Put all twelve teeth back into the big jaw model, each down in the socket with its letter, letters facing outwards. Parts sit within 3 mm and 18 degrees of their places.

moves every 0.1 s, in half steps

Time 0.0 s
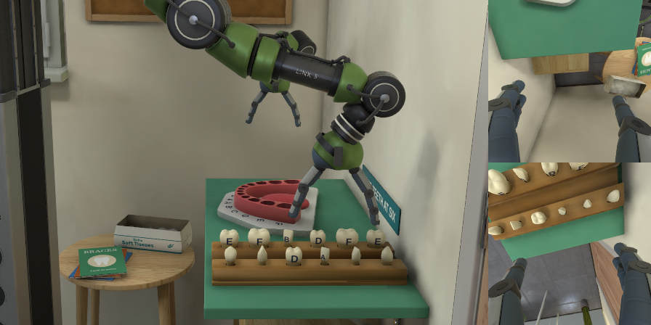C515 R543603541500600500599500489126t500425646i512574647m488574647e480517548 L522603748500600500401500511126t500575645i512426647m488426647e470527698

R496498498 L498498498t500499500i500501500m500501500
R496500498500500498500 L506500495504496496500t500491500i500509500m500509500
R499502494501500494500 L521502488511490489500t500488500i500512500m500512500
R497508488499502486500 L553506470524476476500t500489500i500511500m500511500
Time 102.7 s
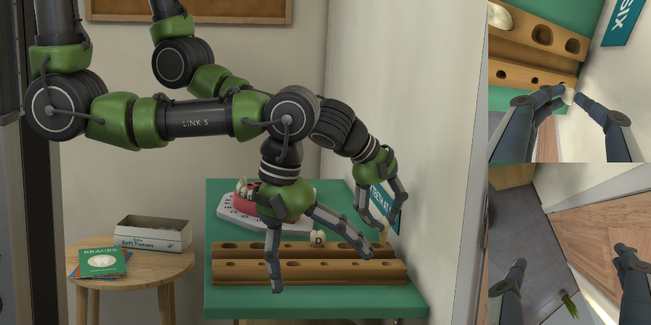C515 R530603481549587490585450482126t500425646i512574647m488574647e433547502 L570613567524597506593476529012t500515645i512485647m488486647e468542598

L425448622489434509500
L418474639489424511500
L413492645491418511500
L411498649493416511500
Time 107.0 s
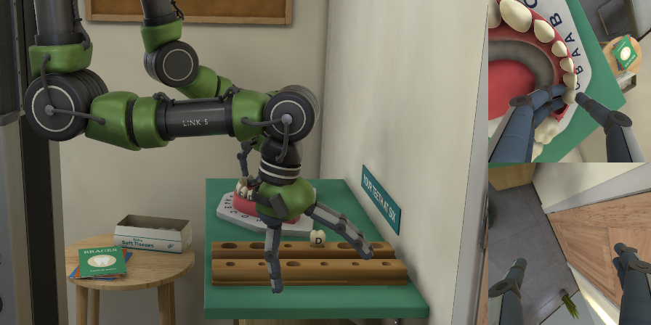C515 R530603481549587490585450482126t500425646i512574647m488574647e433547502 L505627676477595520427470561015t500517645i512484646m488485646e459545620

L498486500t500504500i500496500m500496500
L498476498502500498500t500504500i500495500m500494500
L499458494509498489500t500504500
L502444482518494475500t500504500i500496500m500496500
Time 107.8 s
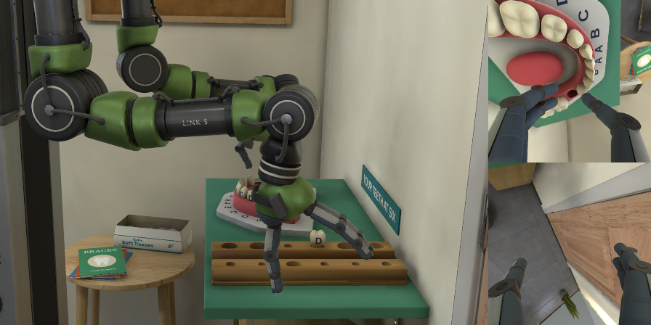C515 R530602481549587490585450482126t500425646i512574647m488574647e433547502 L511615661507594534406495533035t500527645i512475646m488475646e444547613

L556488334473392419500
L559494328454388430500
L563498327440386447500
L563500327431384460500
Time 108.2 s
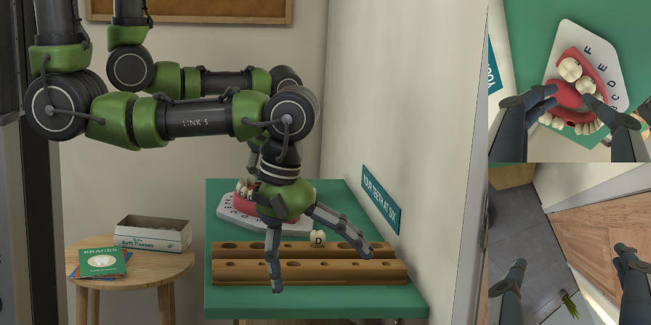C515 R530603481549587490585450482126t500425646i512574647m488574647e434547502 L521614634526594524410532471035t500527645i512474646m488474646e438547612

L565500325430382476500
L567500325431380490500
L567506325439380507500
L567512329448380520500
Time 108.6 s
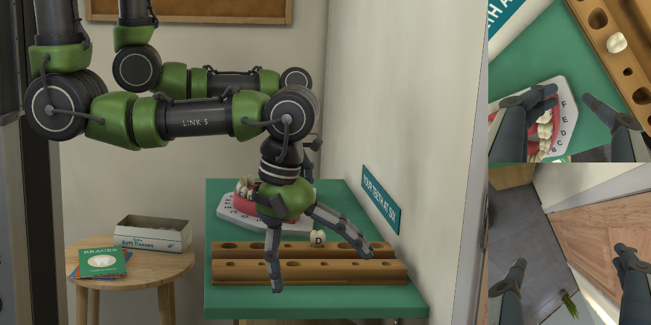C515 R530602481549587490585450482126t500425646i512574647m488574647e434547502 L532615606522597507451517414035t500527645i512474646m488474646e442547612

L562522343464390527500
L554528364475404530500
L539526399486428527500
L526520434492452521500
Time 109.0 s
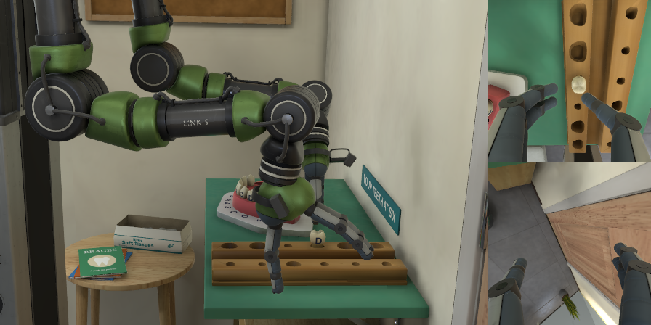C515 R531603481549587490585450482126t500425646i512574647m488574647e434547502 L540619586504600501498501400035t500527645i512474646m488474646e453546611

L513512465497474512500
hold
hold
hold
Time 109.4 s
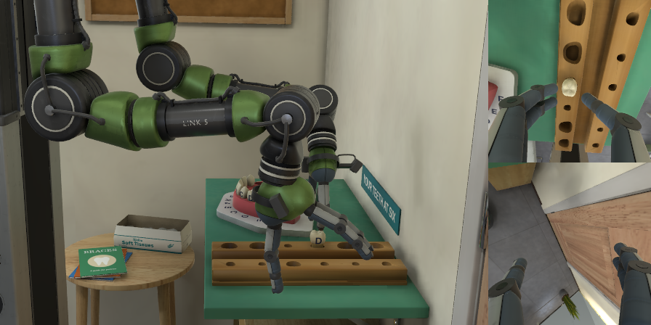C515 R530602481549587490585450482126t500425646i512574647m488574647e433547502 L541621583500600501506501400035t500527645i512474646m488474646e456546610

hold
L498510500
L498524500
L496538500
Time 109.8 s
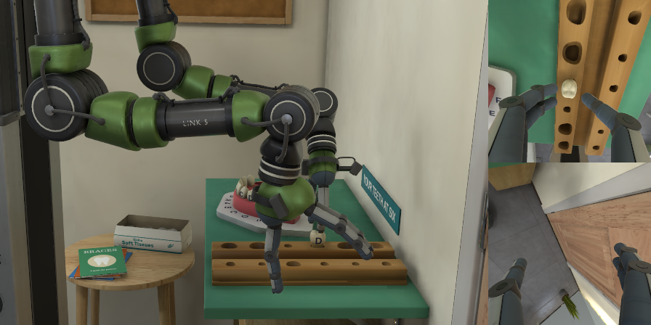C515 R530603481549587490585450482126t500425646i512574647m488574647e433547502 L541623583500600501506501400035t500527645i512474646m488474646e457546610

L498546500t500496500i500503500m500504500
L498540502t500495500i500504500m500505500
L498528502t500495500
L498516502t500495500i500504500m500505500
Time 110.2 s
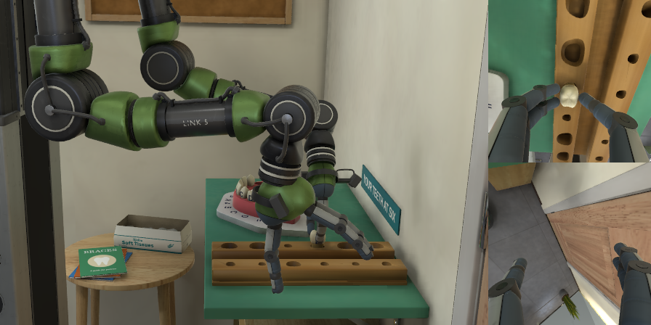C515 R530603481549587490585450482126t500425646i512574647m488574647e433547502 L541629583500600501505501400027t500522645i512478646m488479646e459546610

L498508500t500495500i500504500m500505500
Lt500495500i500504500
Lt500501500i500501500m500499500
Lt500496498i500502499m500503499
Lt500492497i500505499m500506498
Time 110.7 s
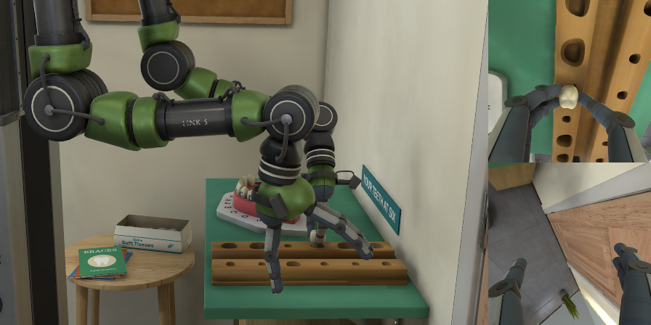C515 R530603481549587490585450482126t500425646i512574647m488574647e433547502 L541630583500600501506501400023t500520646i512480646m488480647e459545610

Lt500490496i500506498m500508497
Lt500493498i500505499m500506498
L498492500
L498478500
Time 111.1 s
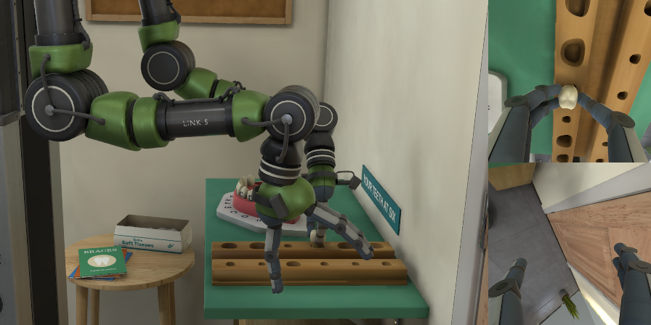C515 R530603481549587490585450482126t500425646i512574647m488574647e433547502 L541630583500600501506501400021t500518645i512480646m488481646e459545610

L498450504498502496500i500506498m500506498
L495416510497508490500
L485396533498526480500t500493498m500507498
L474392568501554468500
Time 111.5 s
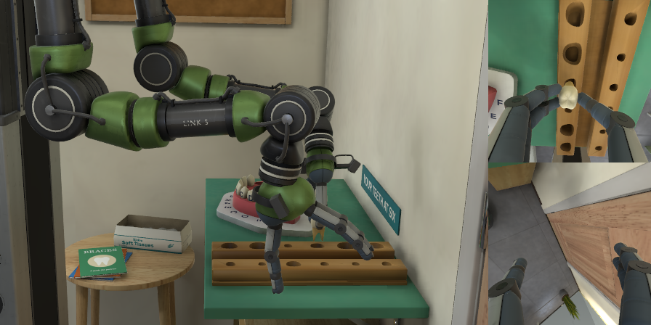C515 R531603481549587490585450482126t500425646i512574647m488574647e433547502 L541619584505600499501499400021t500519645i512480646m488481646e454546611

L461414603507582460500t500491497i500507498m500508498
L455442631520606458500t500490497
L449470646531618463500
L447486654545624470500
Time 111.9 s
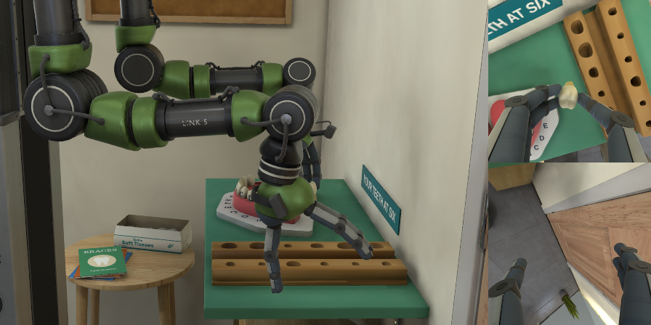C515 R530602481549587490585450482126t500425646i512574647m488574647e433547502 L535608603527596499454512412021t500518645i512480646m488481646e443547612

L447494654554624481500t500491497i500508498m500509497
L447496654563622491500
L447498654566620504500
L447500656567620516500
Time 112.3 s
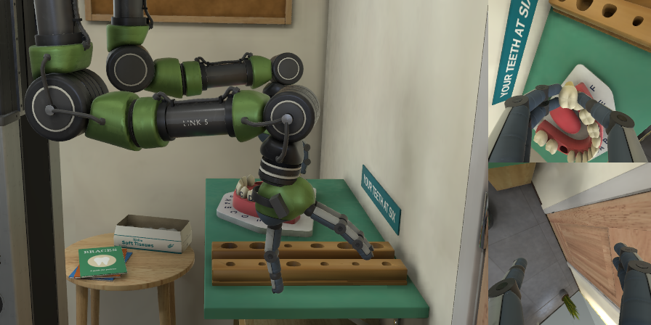C515 R530603481549587490585450482126t500425646i512574647m488574647e434547502 L528607627538592506414538467020t500518645i512480646m488481646e438547611

L448500658564620528500
L448502658557622537500
L450504658546622546500
L450508656534624553500
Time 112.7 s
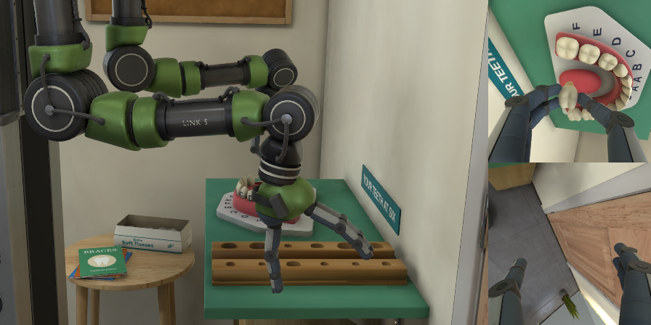C515 R530602481549587490585450482126t500425646i512574647m488574647e434547502 L521607652531594512411524539020t500518645i512480646m488481646e438547611

L453512649519618554500
L458516635504608552500
L465518609494586544500
L475516578491562533500
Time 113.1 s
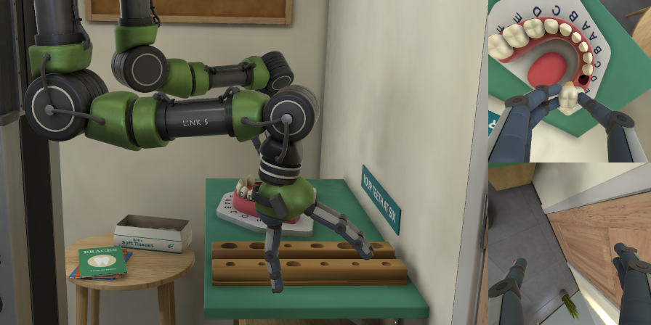C515 R530602481549587490585450482126t500425646i512574647m488574647e434547502 L514610674509599504446501584020t500518645i512480646m488481646e444547613

L484512549492538521500
hold
hold
hold
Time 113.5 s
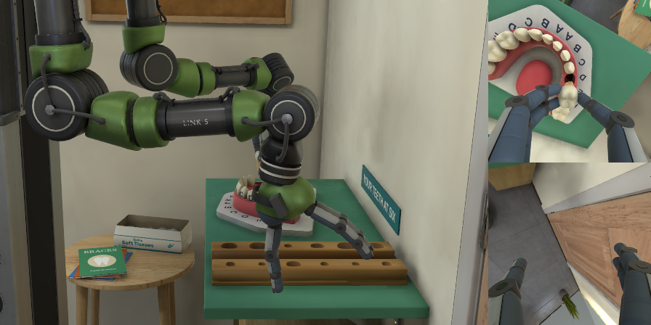C515 R530602481549587490585450482126t500425646i512574647m488574647e434547502 L512611680500600500461500592020t500518645i512480646m488481646e447547616

hold
hold
L498510500
L496524502498500500500
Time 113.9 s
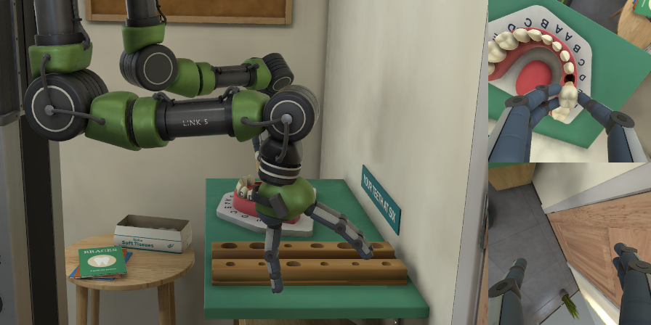C515 R530602481549587490585450482126t500425646i512574647m488574647e434547502 L512612680500600500461500592020t500518645i512480646m488481646e447547616

L496542502
L496554502
L498558502
L498556500
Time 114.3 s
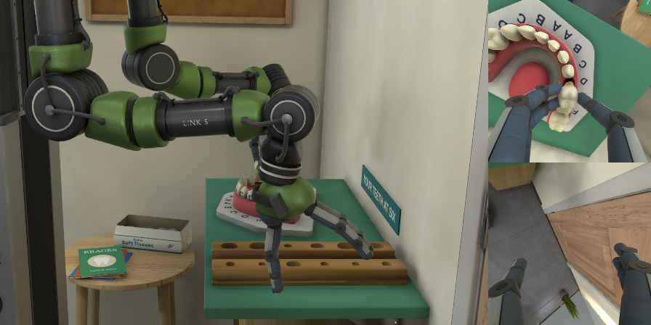C515 R530602481549587490585450482126t500425646i512574647m488574647e434547502 L512619680500600499461501592020t500518645i512480646m488481646e448547617

L498548500
L498540500
L498526500
L498516500
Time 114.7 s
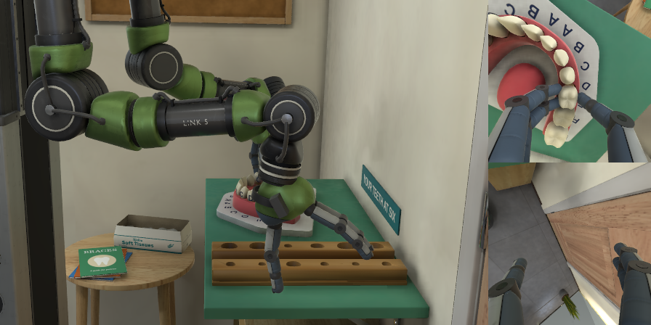C515 R530602481549587490585450482126t500425646i512574647m488574647e434547502 L512627680500600499461501592020t500518645i512480646m488481646e450547618

hold
hold
hold
Lt500494498i500506498m500507498
L498498500t500498499i500502499m500502499
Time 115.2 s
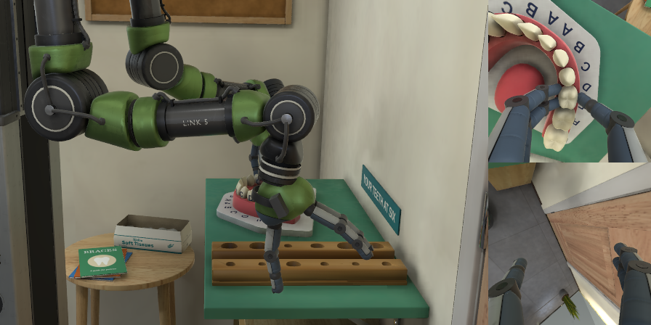C515 R530602481549587490585450482126t500425646i512574647m488574647e434547502 L512628680500600499461501592021t500518645i512480646m488481646e450547618

L498496500t500501500i500499500m500499500
L498494500t500502500i500498500m500498500
L498482500t500503500i500497500m500497500
L496464498t500504500i500496500m500496500
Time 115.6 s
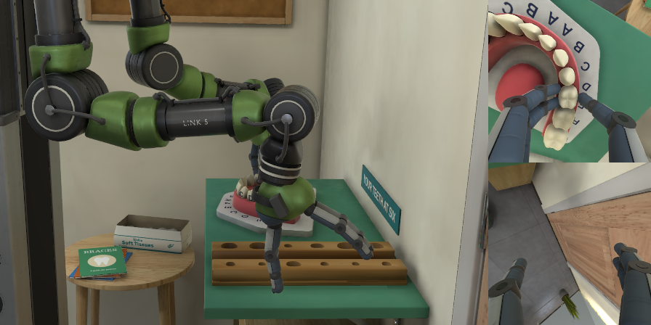C515 R530603481549587490585450482126t500425646i512574647m488574647e434547502 L512627680500600499461501592025t500521645i512478646m488479647e450547618

L493432491t500504500
L485410483t500505500i500497500m500496500
L474408470500498500500t500512500i500490500m500489500
L465426459t500512500i500490500m500489500
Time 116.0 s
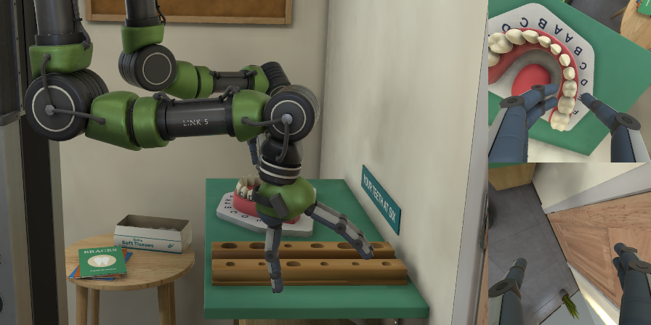C515 R530602481549587490585450482126t500425646i512574647m488574647e434547502 L510615678500600500461501592037t500527645i512473646m488474647e446547615

L465454459500496500500i500491500
L473476468
L484492481
hold
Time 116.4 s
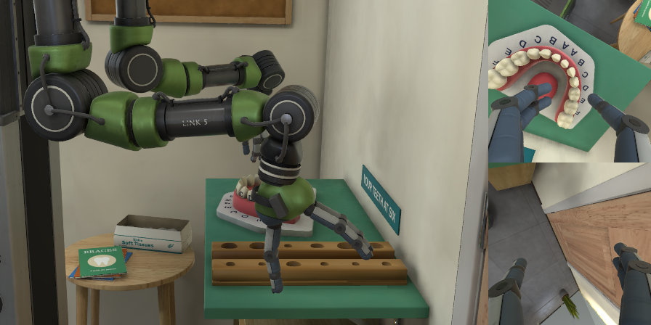C515 R530602481549587490585450482126t500425646i512574647m488574647e434547502 L506609673500600500459500591054t500536645i512465646m488465647e440547611

hold
hold
L498498500
hold
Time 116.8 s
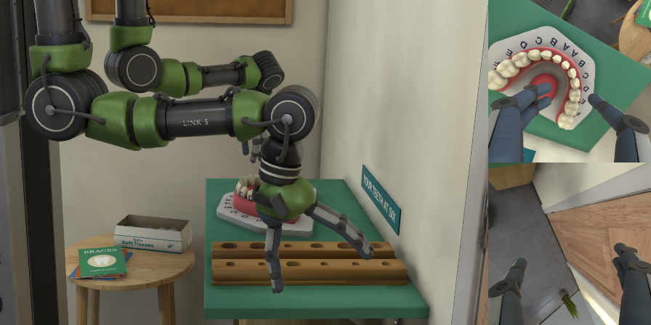C515 R531602481549587490585450482126t500425646i512574647m488574647e434547502 L506609672500600500459500591054t500536645i512465646m488465647e440547611

hold
hold
hold
hold
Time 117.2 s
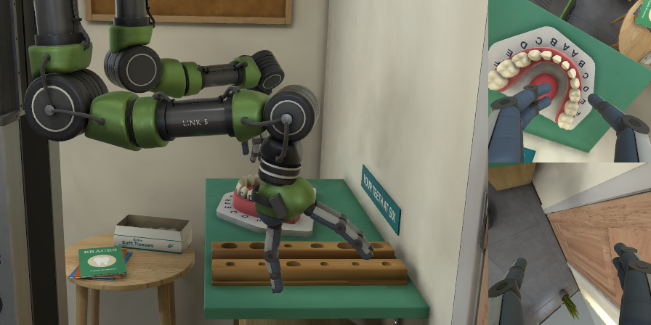C515 R530602481549587490585450482126t500425646i512574647m488574647e434547502 L506609672500600499459500591054t500536645i512465646m488465647e440547611

hold
hold
hold
hold
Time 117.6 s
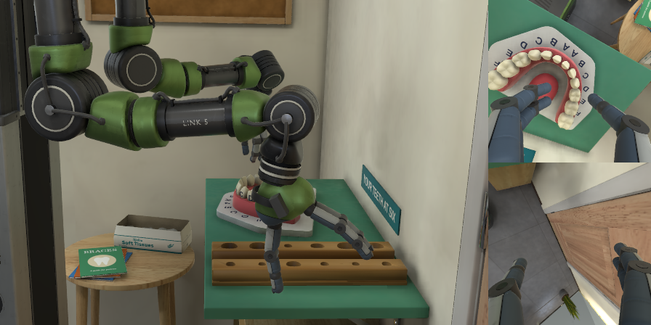C515 R530602481549587490585450482126t500425646i512574647m488574647e434547502 L506609672500600499459500591054t500536645i512465646m488465647e440547611

done
